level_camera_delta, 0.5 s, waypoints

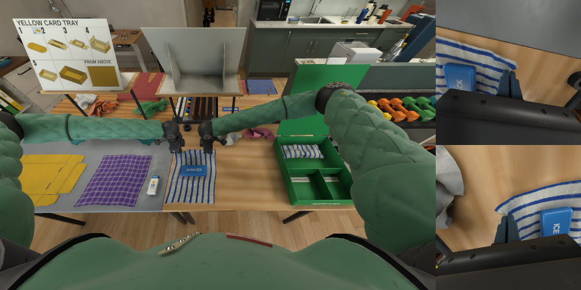R -50 705 493, 0 99 11, 0 11 -99, 2. L -222 705 494, 1 99 11, 0 -11 99, 2. Base. Head 0 52. Camera 763, 0 79 61, 100 0 0

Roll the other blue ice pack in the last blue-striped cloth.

R500471454515500500503 L500471454515500500498 B500500500 E500499
